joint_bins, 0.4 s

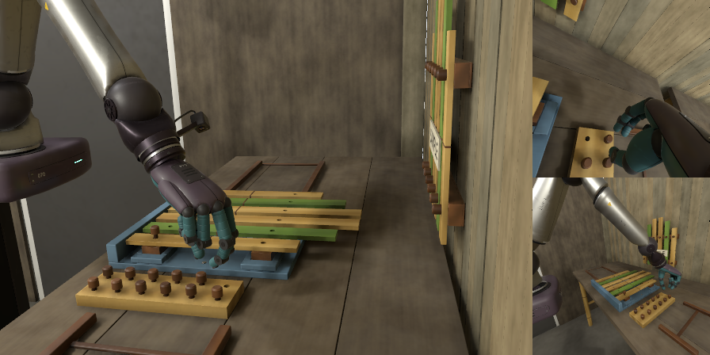R joints 26 40 0 97 7 6 -9, 585 -236 85, -1 0 -100, 91 -41 -1, 23, tips 15 28 124, 24 66 125, 6 66 125, -10 40 66, -22 40 59. Torso joints 650. Base. Camera 837 -834 362, -25 93 -26, 97 25 -5

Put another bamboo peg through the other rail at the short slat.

131 144 132 124 127 116 127 63 128 128 128 128 128 128 128 128 128 128 128 128 128 128 128 128 128 128 128
